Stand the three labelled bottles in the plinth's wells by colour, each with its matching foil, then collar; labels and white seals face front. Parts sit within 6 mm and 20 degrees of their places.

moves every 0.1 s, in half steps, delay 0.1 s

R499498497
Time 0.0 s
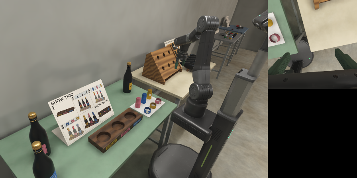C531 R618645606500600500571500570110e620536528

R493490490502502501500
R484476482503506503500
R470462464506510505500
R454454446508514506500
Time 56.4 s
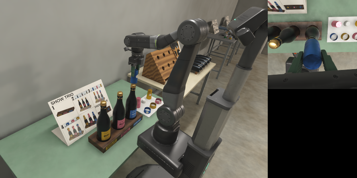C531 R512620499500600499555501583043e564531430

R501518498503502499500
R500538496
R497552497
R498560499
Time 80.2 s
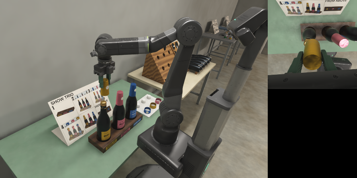C531 R470615446500600501556499583043e557531431

R496524494
R500508500
hold
hold
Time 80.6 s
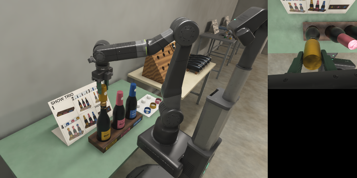C531 R469621443501600500554500584043e555531430

hold
hold
R501500503
R503500503
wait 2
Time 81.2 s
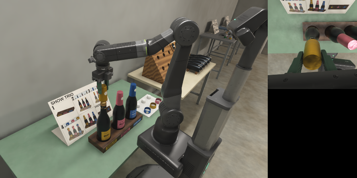C531 R469621444501600500554500584043e555531431

hold
R502518501
R501538503499498502500
R501552503
R502558501
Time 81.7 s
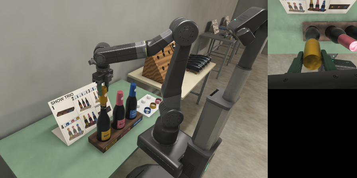C531 R469625444500600500554500584043e553531430

R502562501
R500560500
R500554500
R502546501
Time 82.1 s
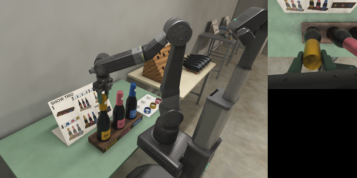C531 R469639444500600500553500585043e547532430

R504534502
R502522501
hold
hold
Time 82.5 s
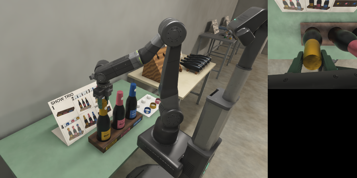C531 R469647444500600500553500585043e542533430

hold
R501500503502500501534
hold
R500498500
hold
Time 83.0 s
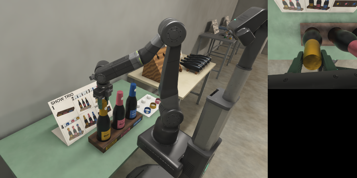C531 R469647444500600500553500585043e542533430

hold
R502500501
hold
hold
R502478501498502499500
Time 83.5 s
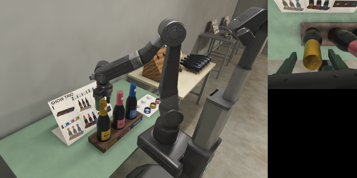C531 R469647444500600501553500585077e542533430

R505454502498506499500
R516430507498510499500
R525416512497514497500
R543428522497516497500
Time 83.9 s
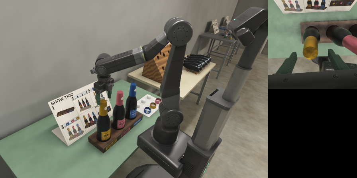C531 R471635445500600499558500581077e548532430

R558450531497518497500
R577476539496522494500
R589498547496524494500
R591514550495524496500
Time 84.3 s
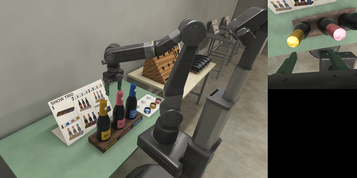C531 R485626452503600496570501572077e563530431

R590522552495524496500
R590526554496524494500
R589528556496524494500
R587530560495522496500
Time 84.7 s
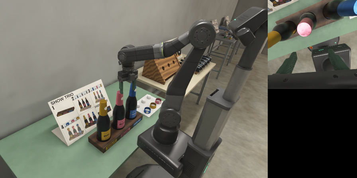C531 R502630462505600492581501559077e572531428

R585532561497522497500
R581534563497524497500
R578538564495524496500
R572544568495524496500
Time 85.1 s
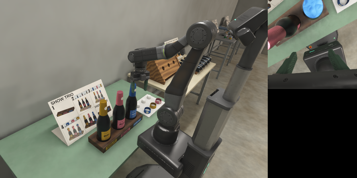C531 R523638477505599486591501542077e571531425

R568550568495524496500
R561558569495524496500
R552564570495524496500
R544572568495524496500
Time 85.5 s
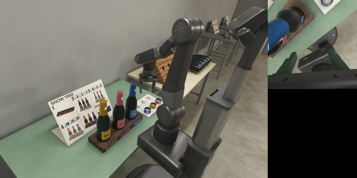C531 R537649492504598481597501524077e560531436

R538578566496524498500
R532584561496522498500
R527588556496522498500
R519594550496522498500
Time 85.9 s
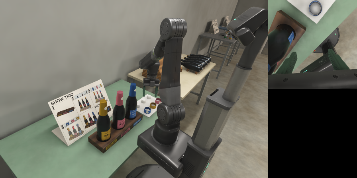C531 R544666506501597476600500507077e550535460

R516598542496520498500
R512598532498516499500
R506594520498512499500
R502574510500510500500
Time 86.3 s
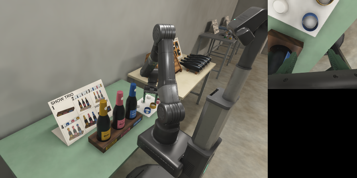C531 R547685514498596473600500494077e545547486

R501550503500506500500
R500524500
hold
R501500498
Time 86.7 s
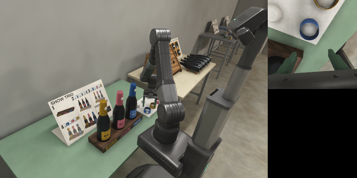C531 R547697516497596472599500489077e543555497

hold
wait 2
R499498497
R500498496
R500498496
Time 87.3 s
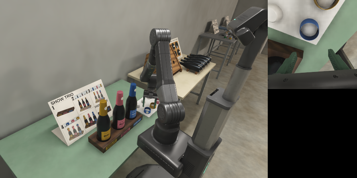C531 R548697516497596472599500489077e543555497

R499498497
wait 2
R500502504495500502500
R499508511485500504500
R501516518476500504500
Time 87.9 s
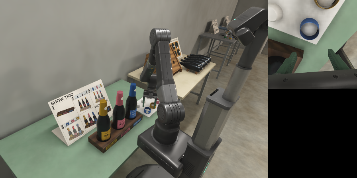C531 R547697516497595471599500489077e543556498

R503520523472500505500
R501526527470500504500
R502532525470500504496
R501540518477500503500
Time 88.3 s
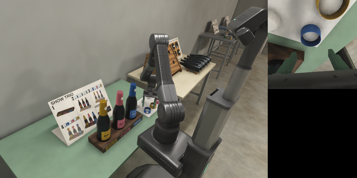C531 R547702521494587452599501489077e544567510

R500546509487500500500
R499540502496500500506
R500528500500500500490
R501512498502500501460
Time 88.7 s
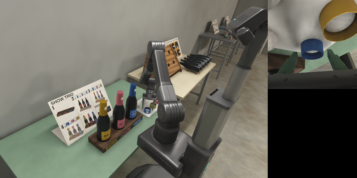C531 R547710524493581441599500489073e544580520

R501504498500500500460
R499500497500500500490
R499500497500500500490
R499500497503500499490
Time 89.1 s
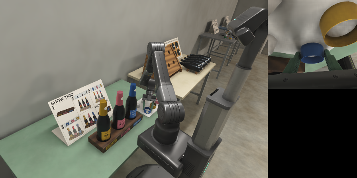C531 R548713524493580441599500489057e544582521

hold
hold
R501500498500500500500
hold
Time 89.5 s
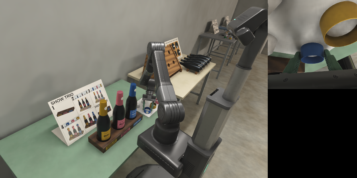C531 R548713524493581441599501489057e543581520

hold
R499488497
R499474497501502498500
R500460496
